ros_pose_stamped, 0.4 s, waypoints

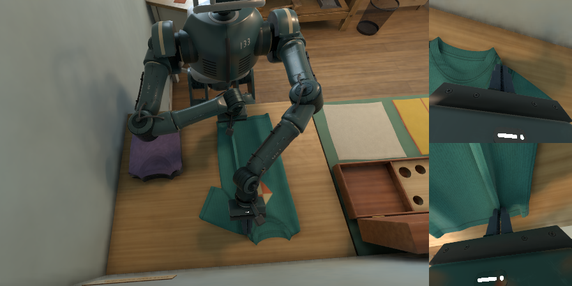R 268 -2 816, -17 0 -99, -1 -100 0, 4. L 684 -4 818, 59 -1 -80, -2 -100 0, 3. Base. Camera 711 -88 1566, -43 1 -90, 11 99 -4
right_pose: {position: {x: 0.2677, y: -0.0016, z: 0.8156}, orientation: {x: 0.996, y: -0.007, z: -0.085, w: 0.001}}
right_gripper: {position: 0.0045}
left_pose: {position: {x: 0.6843, y: -0.0039, z: 0.8177}, orientation: {x: 0.950, y: -0.008, z: 0.313, w: 0.002}}
left_gripper: {position: 0.0032}
base: {forward: 0.0000, left: 0.0000, turn_left: 0.000}

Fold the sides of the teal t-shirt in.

right_pose: {position: {x: 0.2677, y: 0.0039, z: 0.8206}, orientation: {x: 0.996, y: -0.007, z: -0.086, w: 0.000}}
right_gripper: {position: 0.0066}
left_pose: {position: {x: 0.6853, y: 0.0008, z: 0.8233}, orientation: {x: 0.950, y: -0.008, z: 0.311, w: 0.002}}
left_gripper: {position: 0.0000}
base: {forward: -0.0002, left: 0.0000, turn_left: 0.000}
